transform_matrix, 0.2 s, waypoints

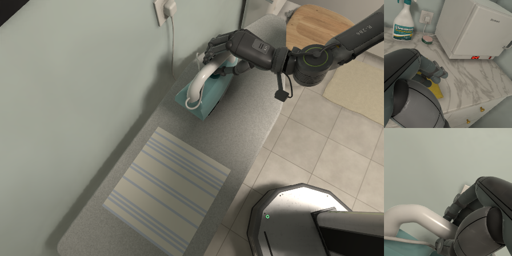R 397 -648 1049, 61 -30 -73, 50 -57 65, 20, tips 19 38 148, 25 77 149, 5 74 149, -15 72 144, -32 74 130. L 677 346 1102, 45 -68 -58, -80 -59 7, 114, tips 18 13 147, 25 -124 148, 5 -124 149, -15 -125 145, -33 -123 122. Camera 515 -291 1577, -3 -34 -94, -97 22 -4
right matrix: 0.612 0.504 0.610 0.397 0.766 -0.570 -0.298 -0.648 0.197 0.649 -0.734 1.049; gripper: 0.020; thumb: 0.019 0.038 0.148; index: 0.025 0.077 0.149; middle: 0.005 0.074 0.149; ring: -0.015 0.072 0.144; little: -0.032 0.074 0.130
left matrix: 0.393 -0.805 0.445 0.677 -0.434 -0.589 -0.681 0.346 0.810 0.075 -0.581 1.102; gripper: 0.114; thumb: 0.018 0.013 0.147; index: 0.025 -0.124 0.148; middle: 0.005 -0.124 0.149; ring: -0.015 -0.125 0.145; little: -0.033 -0.123 0.122

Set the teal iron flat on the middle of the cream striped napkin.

right matrix: 0.612 0.505 0.609 0.396 0.767 -0.568 -0.300 -0.647 0.194 0.650 -0.735 1.053; gripper: 0.005; thumb: 0.020 0.068 0.135; index: 0.024 0.063 0.145; middle: 0.005 0.069 0.146; ring: -0.014 0.069 0.143; little: -0.032 0.074 0.129
left matrix: 0.392 -0.805 0.446 0.676 -0.433 -0.589 -0.682 0.346 0.812 0.074 -0.579 1.102
